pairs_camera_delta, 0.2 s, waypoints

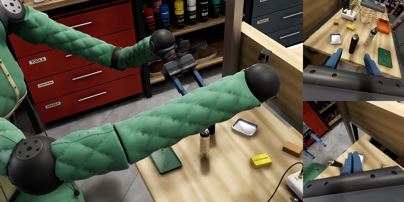R 282 -23 952, 19 8 98, 98 5 -20, 3. L 140 -31 1090, 50 82 -29, -85 39 -36, 62. Camera 778, -9 -78 -62

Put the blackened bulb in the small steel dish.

R: position x=+1 y=+5 z=+4 grip=-3 | L: position x=+0 y=+0 z=+0 rotation rx=+0.0 ry=+0.1 rz=-0.1
